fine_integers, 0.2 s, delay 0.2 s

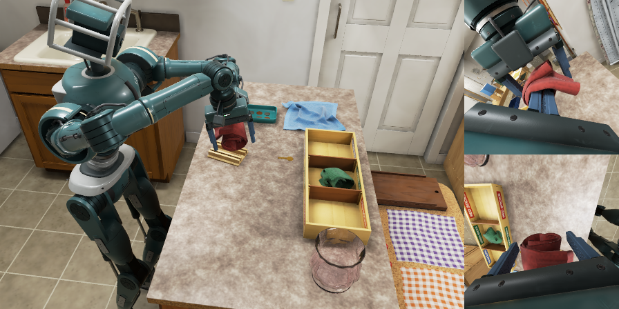R 518 -123 228, 19 8 -98, -90 -37 -21, 95. L 508 -96 246, 36 -90 -23, -61 -4 -80, 4. Base. Camera 775 -993 900, -23 75 -62, 95 30 1
51774,-12343,22838,-24624,16479,-1672,9470,50818,-9635,24623,11278,-20752,18483,386,0,0,0

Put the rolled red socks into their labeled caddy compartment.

51793,-12363,22732,-24612,16484,-1685,5470,50795,-9631,24641,11275,-20750,18486,42,6,0,-3
